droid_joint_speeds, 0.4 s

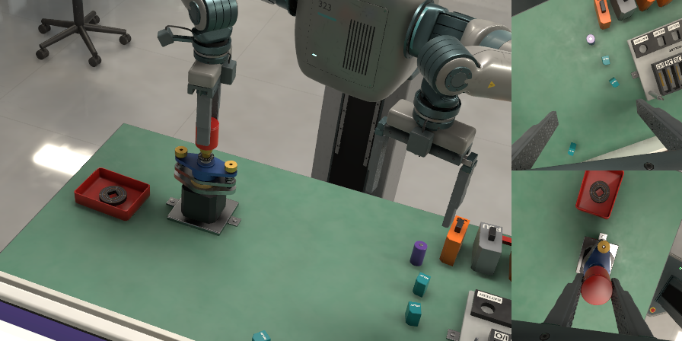R joints 127 18 -117 97 -56 74 136, 578 -51 211, 0 0 -100, -94 -34 0, 44. L joints 119 54 -98 96 108 -103 43, 582 372 265, 0 0 -100, 0 100 0, 128. Torso joints 614. Camera 1545 634 1051, -68 -40 -62, -56 83 8

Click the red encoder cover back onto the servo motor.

[-0.06, 0.00, -0.04, 0.04, -0.06, -0.08, 0.03, 0.74, 0.00, 0.00, 0.00, 0.00, 0.00, 0.00, 0.00, 0.00, 0.000]
